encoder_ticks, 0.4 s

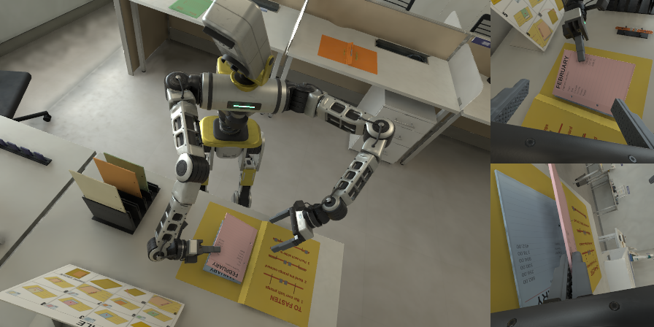R joints 81 -13 141 57 111 99 131, 496 -78 77, -6 94 -33, 14 33 93, 3. L joints 110 43 -126 94 -28 38 -97, 500 96 236, 11 -73 -68, -93 17 -33, 110. Torso joints 462. Base. Camera 807 -174 1064, -56 19 -80, 9 98 17
2967,1905,3649,2692,3307,3180,3537,3,3299,2542,613,3113,1731,2480,947,110,462,0,0,2048

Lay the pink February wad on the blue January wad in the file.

2925,1923,3648,2639,3317,3161,3544,0,3299,2542,613,3113,1731,2480,947,110,463,0,0,2048
